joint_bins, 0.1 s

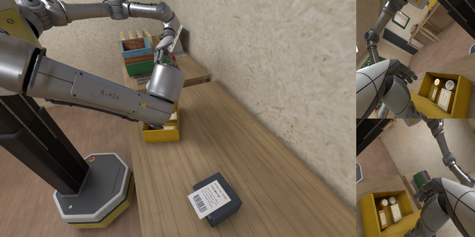R joints 94 52 -125 74 6 61 34, 665 -143 255, 18 37 -91, -58 79 21, 81, tips 11 2 134, 25 100 136, 6 101 135, -11 102 132. L joints 70 55 -64 82 137 -70 -102, 663 158 254, 18 -38 -91, 58 79 -21, 84, tips 11 -1 134, 25 -101 136, 7 -101 136, -11 -102 132. Torso joints 827. Base. Camera 737 -632 614, -3 74 -67, 100 -1 -6

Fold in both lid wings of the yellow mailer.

122 120 128 116 131 131 126 201 127 130 129 128 126 129 128 126 128 128 128 128 127 119 127 115 126 126 122 205 128 128 128 128 128 128 128 128 128 128 128 128 125 128 128 128
